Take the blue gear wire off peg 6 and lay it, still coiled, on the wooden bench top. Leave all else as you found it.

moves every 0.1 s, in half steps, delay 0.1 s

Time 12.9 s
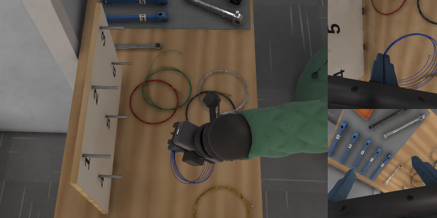C566 R500687453500600500571500430110e554636568 L494724328451585520581553475001e642629318

L449556525488510477500e413622533
L460564519487508481500e421624534
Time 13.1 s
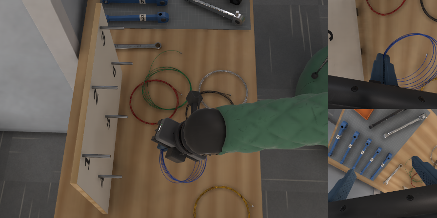C566 R500688453500600500571500430110e554636568 L488730331459590518584544469001e634638321

L475568514490506486500e441618524
L486568508493504493500e453610512
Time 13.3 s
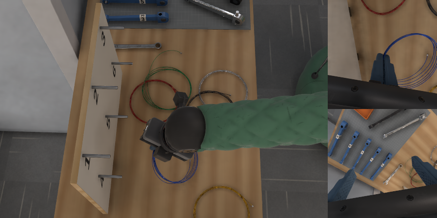C566 R500688453500600500572500430110e554636568 L484737333466593515586537465001e627648324

L495558503496502497500e470586507
R504496499 L500548502
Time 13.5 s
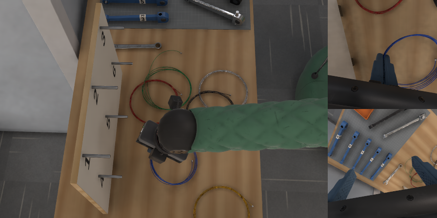C566 R500687453500600500571500430110e554636568 L482745333469594514586534463001e624658324

L502530502
L502518502
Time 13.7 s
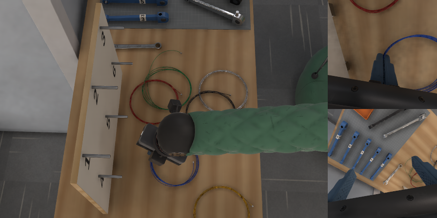C566 R500687453500600500571500430110e554636568 L482750333469594514586534463001e623662323

hold
R504496503
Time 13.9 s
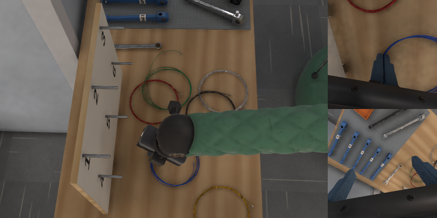C566 R500687453500600500571500430110e554636568 L482751334469594514586534463001e622664324

L504496499
hold
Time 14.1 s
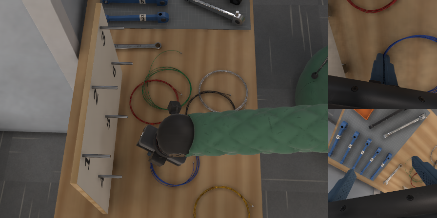C566 R500687453500600500571500430110e554636568 L482751334469594514586534463001e622664324

hold
hold
hold
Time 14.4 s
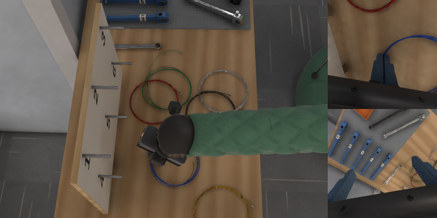C566 R500687453500600500571500430110e554636568 L482751334469594514586534463001e622664323

hold
hold
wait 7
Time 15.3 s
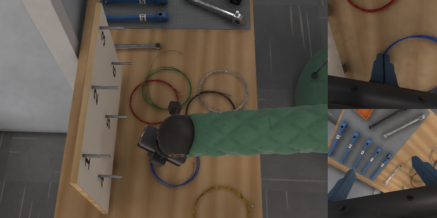C566 R500687453500600500571500430110e554636568 L482751334469594514586534463001e622664323

L504496501500500500514
hold
hold
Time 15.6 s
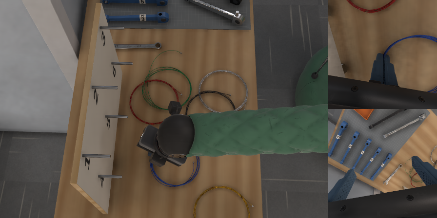C566 R500687453500600500571500430110e554636568 L482751334469594514586534463007e622664323

hold
L504490499500500500503
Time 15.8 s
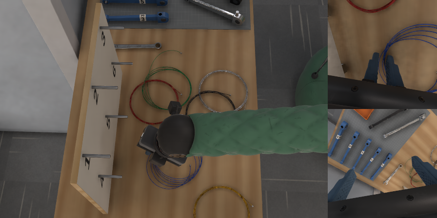C566 R500687453500600500571500430110e554636568 L482751334469594514586534463015e622664323

L509478498
L515458495500500500509
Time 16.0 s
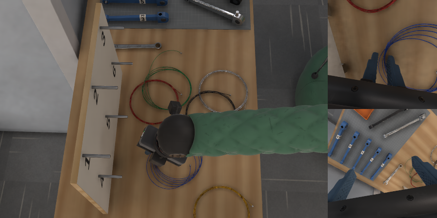C566 R500687453500600500571500430110e554636568 L482751333469594514586534463018e622664323

L523438494
R504496501 L532420492500500500513
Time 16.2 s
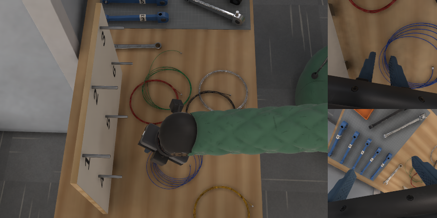C566 R500687453500600500571500430110e554636568 L484746333469594514586534463027e624661322

L540408491e525454488
L544402492500500500514e528446489
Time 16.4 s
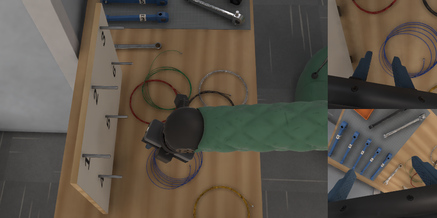C566 R500687453500600500571500430110e554636568 L487738332469594514586534463040e627655320

L544400492e528450491
L538412493500502500506e523464494
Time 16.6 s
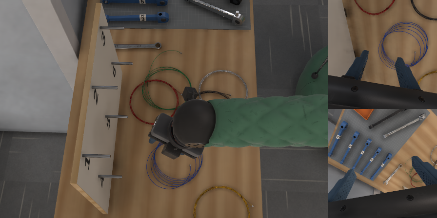C566 R500687453500600500571500430110e554636568 L491727331469594513586534463054e632647318

L532428494e515476497
L521456498e502494500
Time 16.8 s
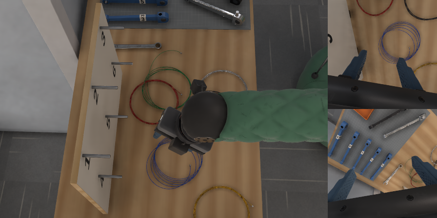C566 R500687453500600500571500430110e554636568 L495719330468594513586534462060e637641316

L511478498e491508504
hold
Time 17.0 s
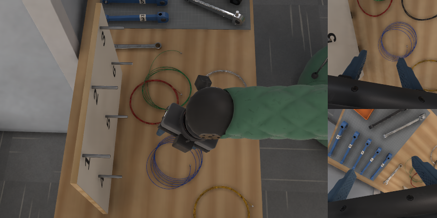C566 R500687453500600500571500430110e554636568 L497715330469594514586534462060e639638316

hold
hold
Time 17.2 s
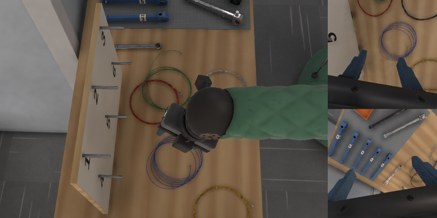C566 R500687453500600500571500430110e554636568 L496715330469594514586534462060e639637316

hold
hold
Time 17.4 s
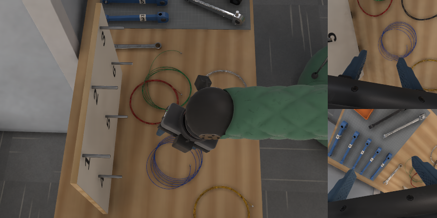C566 R500687453500600500571500430110e554636568 L496715330469594514586534462060e639637316

hold
hold
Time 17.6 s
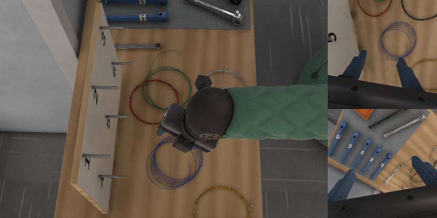C566 R500687453500600500571500430110e554636568 L497715330469594514586534462060e639637316

hold
hold
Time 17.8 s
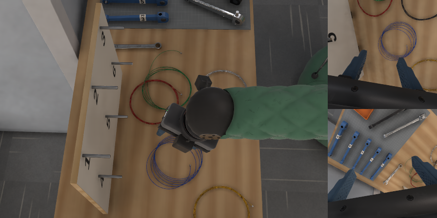C566 R500687453500600500571500430110e554636568 L497715330469594514586534462060e639637316

hold
hold
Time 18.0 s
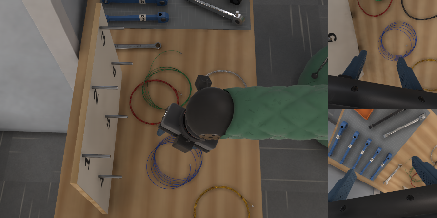C566 R500687453500600500571500430110e554636568 L496715330469594514586534462060e639637316

done
